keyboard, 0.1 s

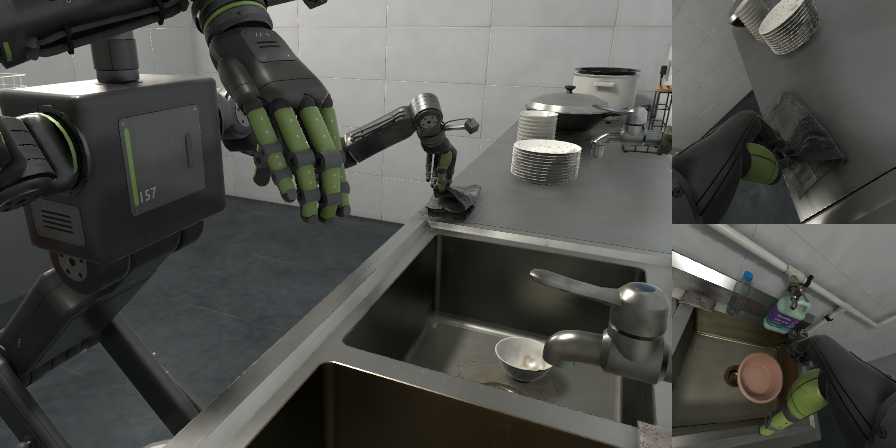R -37 140 460, 0 100 0, 61 0 -79, 96, tips 15 -12 123, 21 106 124, 4 106 125, -13 107 122, -28 104 102. L 267 387 1289, 0 100 -1, -52 -1 -86, 0, tips 15 -38 125, 21 -52 126, 3 -50 124, -13 -47 121, -27 -49 109. Camera 1248, 0 35 94, 100 1 0

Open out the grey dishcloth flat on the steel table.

-
